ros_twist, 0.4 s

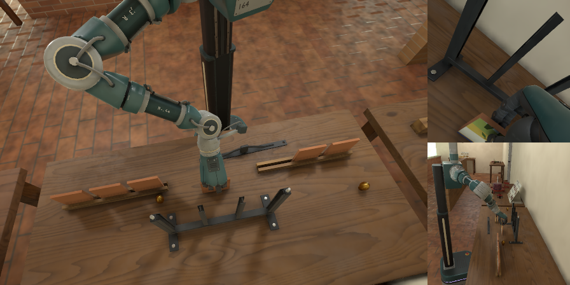R 424 -285 86, 0 -1 -100, 95 -30 0, 5, tips 15 34 125, 24 54 126, 7 54 126, -10 40 66, -21 39 59. Base. Camera 639 -394 775, -45 21 -87, 48 88 -3

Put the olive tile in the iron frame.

twist: {linear: {x: 0.001, y: -0.001, z: 0.027}, angular: {x: 0.00, y: 0.00, z: 0.00}}
gripper: {position: 0.000}
thumb: {thumb_x: 0.004, thumb_y: 0.021, thumb_z: -0.011}
index: {index_x: -0.005, index_y: -0.014, index_z: -0.006}
middle: {middle_x: -0.003, middle_y: -0.011, middle_z: -0.009}
ring: {ring_x: 0.000, ring_y: 0.000, ring_z: -0.007}
little: {little_x: 0.003, little_y: 0.000, little_z: -0.009}
cmd_vel: {linear: {x: 0.000, y: 0.000}, angular: {z: 0.000}}
